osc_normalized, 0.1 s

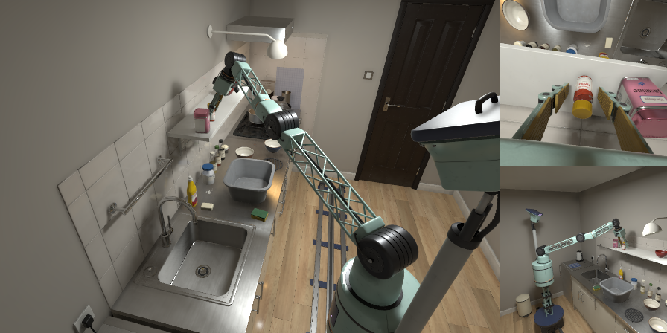R 914 -761 599, 44 0 -90, 0 100 0, 77. Base. Camera 326 748 1282, 19 -81 -55, -97 -24 2

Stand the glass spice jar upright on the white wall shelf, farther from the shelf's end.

[-0.007, 0.001, 0.010, 0.000, 0.000, 0.000, 0.12, 0.000, 0.000, 0.000]
